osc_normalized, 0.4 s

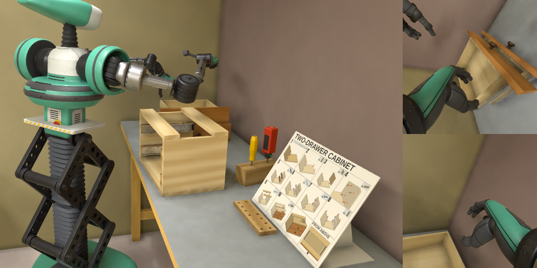R 668 -301 373, 56 34 -75, 80 3 60, 58, tips 15 10 124, 23 83 126, 6 83 125, -10 40 66, -22 39 60. L 545 -141 235, 30 30 -91, -71 70 0, 53, tips 15 -16 124, 24 -84 125, 6 -83 125, -10 -40 66, -22 -39 59. Base. Camera -1136 -1215 646, 85 43 -30, 47 -88 5

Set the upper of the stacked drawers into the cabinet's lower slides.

[0.129, -0.057, -0.253, 0.077, 0.272, -0.335, 0.20, -0.001, 0.026, 0.000, 0.000, -0.048, 0.000, 0.000, -0.044, 0.000, 0.000, 0.000, 0.000, 0.000, 0.000, 0.000, 0.001, 0.004, -0.100, 0.000, 0.000, 0.000, 0.24, 0.000, -0.002, 0.000, 0.001, 0.046, -0.001, 0.000, 0.043, 0.000, 0.000, 0.000, 0.000, 0.000, 0.000, 0.000, 0.000, 0.000, 0.000]
